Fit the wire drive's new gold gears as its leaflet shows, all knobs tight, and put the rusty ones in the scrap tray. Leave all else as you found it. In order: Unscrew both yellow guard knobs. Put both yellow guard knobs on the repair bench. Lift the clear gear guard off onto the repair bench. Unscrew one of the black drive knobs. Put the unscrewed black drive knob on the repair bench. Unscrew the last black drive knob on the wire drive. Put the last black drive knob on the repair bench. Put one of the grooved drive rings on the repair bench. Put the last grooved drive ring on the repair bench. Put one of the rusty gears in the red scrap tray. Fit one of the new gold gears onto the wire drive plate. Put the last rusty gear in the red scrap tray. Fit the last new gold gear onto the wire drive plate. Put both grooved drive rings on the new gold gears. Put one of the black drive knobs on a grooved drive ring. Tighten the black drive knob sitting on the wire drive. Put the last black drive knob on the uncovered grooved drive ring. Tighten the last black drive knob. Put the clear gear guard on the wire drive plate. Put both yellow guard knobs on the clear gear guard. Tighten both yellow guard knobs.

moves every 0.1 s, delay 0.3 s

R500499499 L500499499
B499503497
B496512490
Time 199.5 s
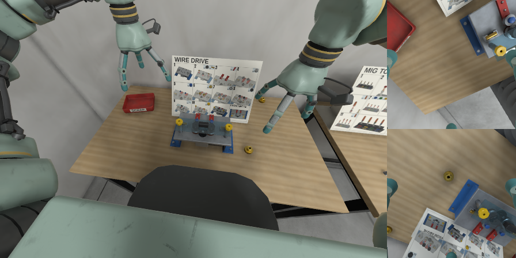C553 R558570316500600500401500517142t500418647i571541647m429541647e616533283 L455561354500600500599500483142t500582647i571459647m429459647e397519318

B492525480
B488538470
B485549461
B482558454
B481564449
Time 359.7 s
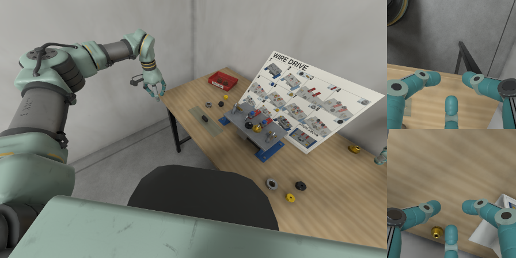C553 R650597286500600500452500588033t500475647i521512647m479512647e638549218 L451607386500600500404499530033t500524646i521487647m479488647e408543328

hold
hold
hold
hold
hold
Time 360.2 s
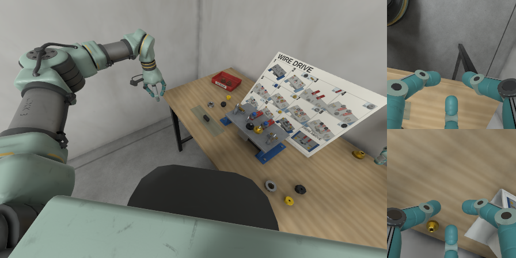C553 R650597285500600500452500588033t500475647i521512647m479512647e638549216 L451608386500600500404500530033t500524646i521487647m479488647e409543329

hold
hold
R500499500t500494500i505503500m495503500
R502501500t500486500i512508500m488508500
R505504501500501500500t500478500i519511500m481511500
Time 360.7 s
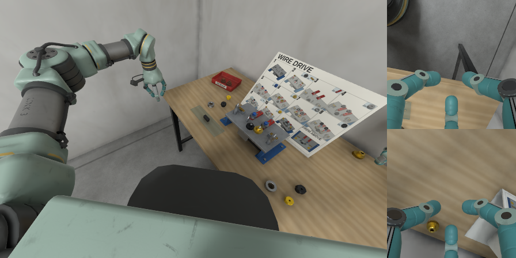C553 R650597285500600500452500588033t500475647i521512647m479512647e638549216 L451607386499600500404499530033t500524646i521487647m479488647e409543329

R507507503500502500500t500479500i519511500m481511500
R510511505500503500500
R513514507500503500500
R516517509500503499500
R519519510501504499500
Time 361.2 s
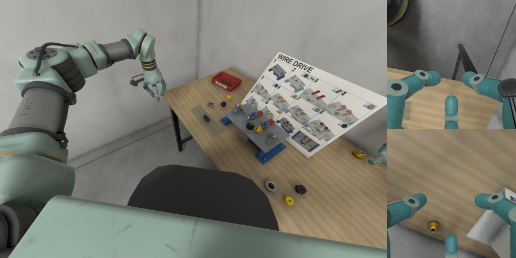C553 R653600286499600500454500589080t500451647i541524647m459524647e638549218 L451607386499600500404499530033t500524646i521487647m479488647e409543329

R521521510501504499500
R521522511501505500500
R521522511500505500500
R521521511500504499500
R519520510500504499500
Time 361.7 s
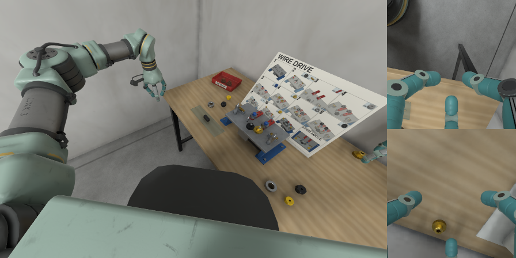C553 R660608290500600500458500591085t500449647i544525647m456525647e638549223 L451607386499600500404499530033t500524646i521487647m479488647e409543329

R517518508
R514514507501503499500
R511511505501502499500
R508507504501502499500
R505504502
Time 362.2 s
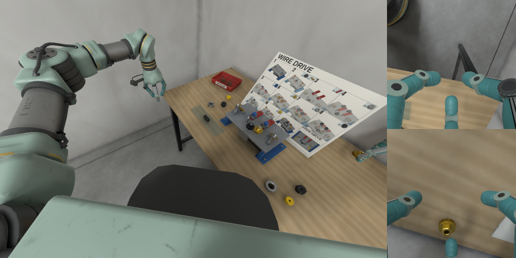C553 R668616294500600500463500593085t500449647i544525647m456525647e638549230 L451607385499600500404499530033t500524646i521487647m479488647e408543329

R502501501500501500500
hold
hold
hold
R499504499
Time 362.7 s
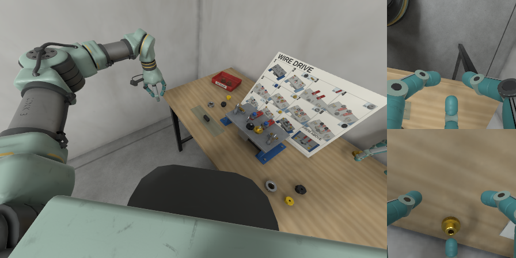C553 R671619295500600500465500593085t500449647i544525647m456525647e638550233 L451607385499600500404499530033t500524646i521487647m479488647e408543329

R500510500
R502516502
R503517504
R504515506
R504511506
R503507504
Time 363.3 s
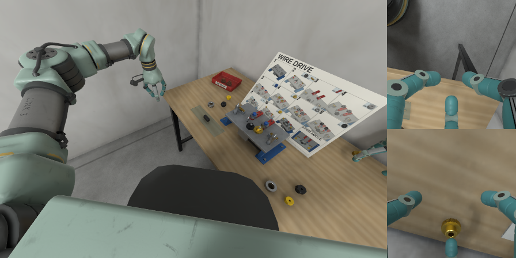C553 R671623296500600500465500594085t500449647i544525647m456525647e638551234 L451607386499600500404499530033t500524646i521487647m479488647e408543329

R501505501
R498502499
R495502496
R491501492m498502501
R487501489 L500499499
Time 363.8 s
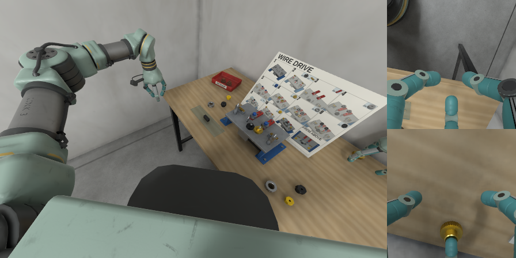C553 R673627298500600501465500594084t500449647i544525647m457524646e638552237 L451607385500600500404499530033t500524646i521487647m479488647e409543329

R483500485
R481500483
R479500481
R479500481m504499500
R480500482m505499500
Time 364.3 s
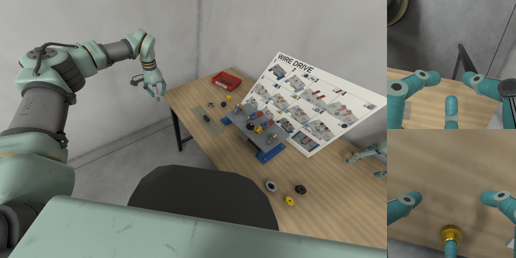C553 R669627295501600501465499594088t500449647i544525647m453527647e638552231 L452607385499600500404499530033t500524646i521487647m479488647e409543329

R482500484m505498500
R485500487m505498501
R488500490
R492497493
R495495495m505498500
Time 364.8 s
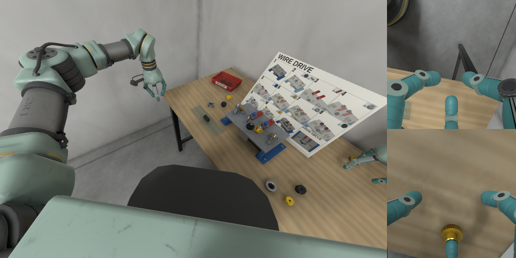C553 R662627289501600501465499594086t500449647i544525647m455527646e638552223 L452607386500600500404499530033t500524646i521487647m479488647e409543329

hold
R499496498m503498500
Rm501499500
R499497499m500499500
Rm499499500
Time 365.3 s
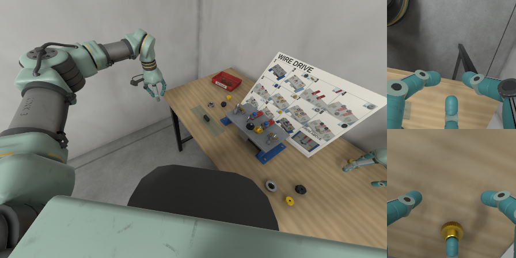C553 R660626287500600500465500594084t500449647i544525647m458525647e638552221 L452607386499600500404499530033t500524646i521487647m479488647e409543329

Rm498500500
R499495499t500508500i493496500m507495500
R499490499t500512500i490494500m510494500
R499487500500499500500t500512500i490494500m510494500
R500486501500497500500t500512500i489494500m497501500
R501488503500495500500t500513500i489494500
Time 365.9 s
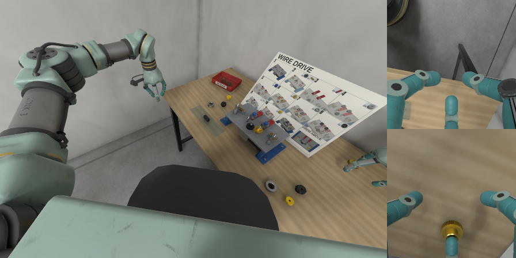C553 R660625287500600500465500594068t500458647i537521647m464521647e638552221 L451607385499600500404499530033t500524646i521487647m479488647e408543329

R504489506500494500500t500513500i489494500
R506491509500492500500t500502499i497498499m508496499
R507493511500491500500t500505497i493496497m518490497
R509496513500490500500t500502500i497498500m506497500
R510498515500489500500m507496500
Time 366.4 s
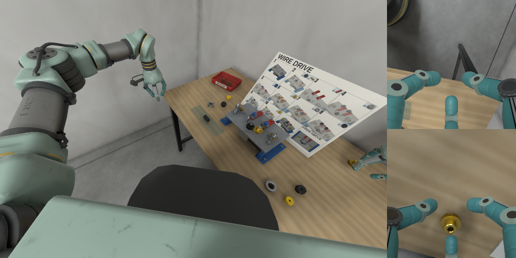C553 R661621289500600500459500591051t500473647i525515647m461522647e638551222 L451607386499600500404499530033t500524646i521487647m479488647e409543329

R510499515500489499500t500501501
R509500514500490499500
R507500511500491499500i499500500m504498500
R506500509500493500500m504498500e498497519 Le503502501
R505500507500495500500m504498500
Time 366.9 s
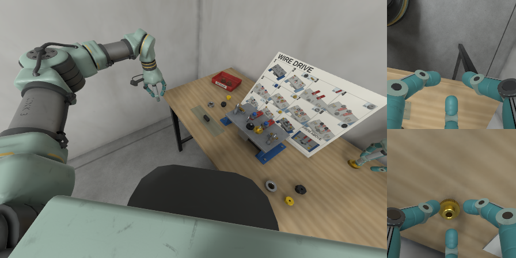C553 R665621294500600500447500585038t500475647i522513647m474515646e638551229 L451607385499600500404499530033t500524646i521487647m479488647e408543329

R503499505500496500500t500505498i494496497m505497498
Rt500501500i500499500m501499500
Rt500499500i501500500
R499498500
hold
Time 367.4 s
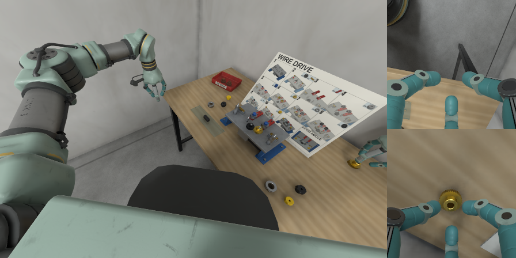C553 R668621297500600500440500580029t500477645i519511645m479512645e638550234 L451607385500600500404499530033t500524646i521487647m479488647e408543329

hold
R499502499
R499507498
R499513498
R499517498
R499517499
R499514499
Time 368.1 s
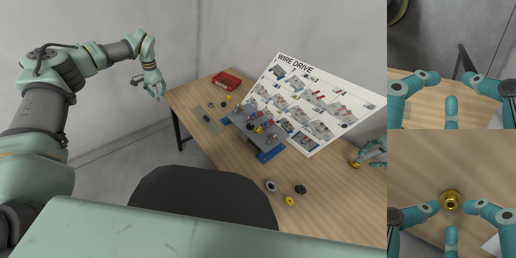C553 R668623297500600500440500580034t500475646i522512646m478513646e638551234 L451607385500600500404499530033t500524646i521487647m479488647e408544329

R499508499
hold
hold
hold
R499498498t500503500i496498500m503498500
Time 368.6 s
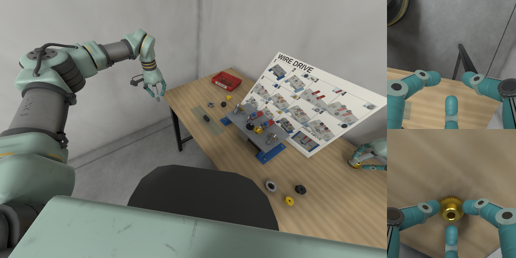C553 R668629297500600500440500580034t500475646i522512646m478513646e638552235 L451607385499600500404499530033t500524646i521487647m479488647e408544329

Rt500511500i491495500m509495500
Rt500503499i495497498m505497498
Rt500501500i498499500m502499500
Rt500501500i497499499m502499499
Rt500507498i492496497m507496497
Rt500507498m507496497
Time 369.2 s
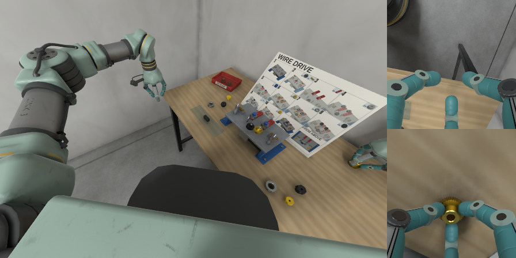C553 R668629297500600500440500580024t500479646i517509646m483510646e638552235 L451607385499600500404499530033t500524646i521487647m479488647e408544329

Rm507496497
Rt500505498i494496497m506496497
R499497499t500506498i493496497m507495497
R499493499t500507497i492495496m508495496
R497487498t500508497i491495496m509494496
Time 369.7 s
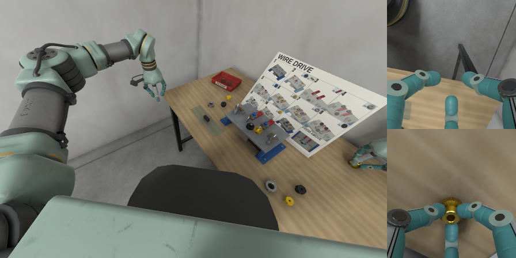C553 R668629297500600500440500580017t500483646i514508645m485509645e638552235 L451607385499600500404499530033t500524646i521487647m479488647e408544329

R489477493501499500500t500508496i490494495m510494495
R478468487501497500500t500509496i489494494m511493494
R462462484501496500500t500510495i488493493m512492493
R448460484500495500500t500511495i487493493m513492493
R437462491500495500500i486492492m514491492
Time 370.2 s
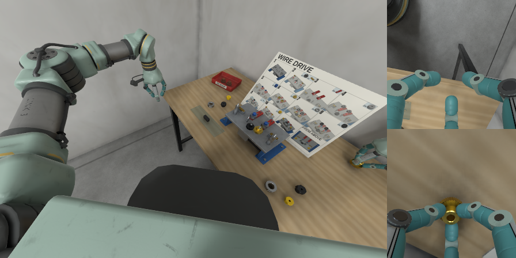C553 R664623295500600500439500579016t500483646i513507645m486508645e638551231 L451607385499600500404499530033t500524646i521487647m479488647e408543329

R431466499500495500500t500512494i485492491m515491491
R428470508499494500500t500513494i484491491m516490491
R427473516499494500500t500514493i483491490m516490490
R428476522499494500500
R429478526500494500500e496487542
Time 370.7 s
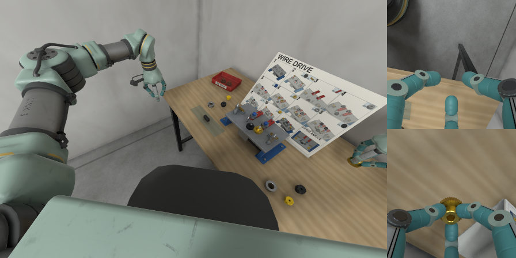C553 R640610295501600501433500575016t500483646i513507645m486508645e638550223 L451607386500600500404499530033t500524646i521487647m479488647e409544329

R430480530500494501500e493484550
R431481533500494501500
R432483536500494501500
R433484538500495500500
R434486540500495500500
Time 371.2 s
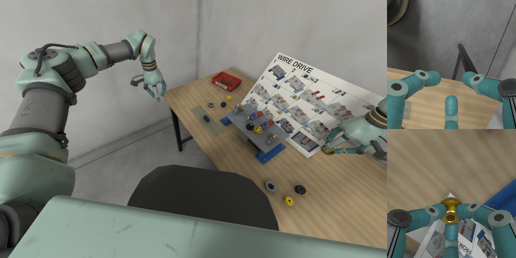C553 R616603305500600500428500569016t500483646i513507645m486508645e637545238 L452608385499600500404499530033t500524646i521487647m479488647e409544329

R435488541500495500500
R435489542501494501500
R436490543501494501500
R436492544501494500500
R437494544501494500500
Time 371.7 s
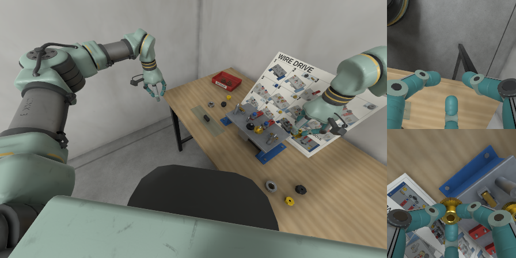C553 R591598322501600500423501564016t500483646i513507645m486508645e630540263 L452607385499600500404499530033t500524646i521487647m479488647e409543329

R438497543500494500500
R442500540500495500500
R454503531501496500500
R467506521501497500500m516489490e471503527
R482506511e483503515
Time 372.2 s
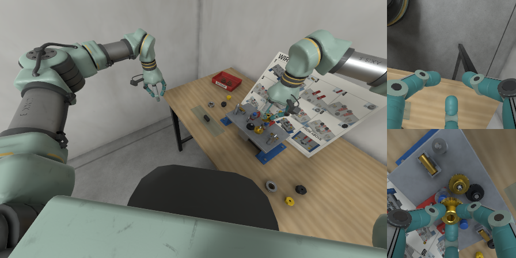C553 R568596340501600500418501558016t500483646i513507645m486508645e614538286 L452607385500600500404499530033t500524646i521487647m479488647e409543329

Re492502507
hold
hold
hold
hold
